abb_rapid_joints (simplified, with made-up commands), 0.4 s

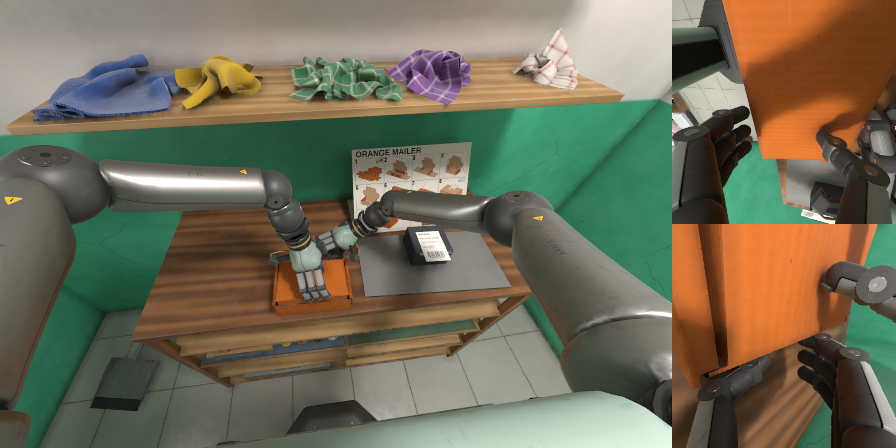R joints 74 25 -108 63 -30 39 43, 592 -14 840, -11 76 -64, -8 64 77, 31, tips 0 -25 145, 23 23 147, 0 23 147, -23 23 146. L joints 94 17 -115 94 -54 17 -17, 470 -4 901, -21 -25 -94, 98 -12 -18, 75, tips 0 47 145, 23 -47 147, 0 -46 147, -23 -46 147. Torso joints 783. Base. Head -7 48. Camera 134 -9 1508, 66 -8 -74, -12 -99 0
T_ROB_R: MoveAbsJ [73.5,25.2,-108.2,63.3,-29.8,38.5,43.0], v10, fine, tool0;
T_ROB_R: g_MoveTo 30.5;
T_ROB_R: Set_thumb [0.0,-24.8,144.8];
T_ROB_R: Set_index [23.0,23.1,146.9];
T_ROB_R: Set_middle [0.0,23.4,146.7];
T_ROB_R: Set_ring [-23.0,22.6,146.5];
T_ROB_L: MoveAbsJ [94.1,17.2,-114.6,93.7,-54.5,17.5,-17.4], v10, fine, tool0;
T_ROB_L: g_MoveTo 75.4;
T_ROB_L: Set_thumb [0.0,46.8,144.6];
T_ROB_L: Set_index [23.0,-47.0,146.7];
T_ROB_L: Set_middle [0.0,-46.2,146.8];
T_ROB_L: Set_ring [-23.0,-46.2,146.9];
Set_torso [782.9];
Set_base [0.0,0.0,0.0];
Set_head [-6.7,47.9];

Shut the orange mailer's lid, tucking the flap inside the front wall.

T_ROB_R: MoveAbsJ [73.5,25.3,-108.2,63.4,-29.8,38.5,42.9], v10, fine, tool0;
T_ROB_R: g_MoveTo 30.4;
T_ROB_R: Set_thumb [0.0,-25.5,144.8];
T_ROB_R: Set_index [23.0,21.8,146.7];
T_ROB_R: Set_middle [0.0,23.7,146.9];
T_ROB_R: Set_ring [-23.0,22.9,146.5];
T_ROB_L: MoveAbsJ [93.3,14.0,-115.3,86.2,-56.9,26.5,-20.5], v80, fine, tool0;
T_ROB_L: g_MoveTo 78.3;
T_ROB_L: Set_thumb [0.0,49.7,145.5];
T_ROB_L: Set_index [23.0,-46.0,146.5];
T_ROB_L: Set_middle [0.0,-46.6,146.8];
Set_base [0.0,0.1,0.0];
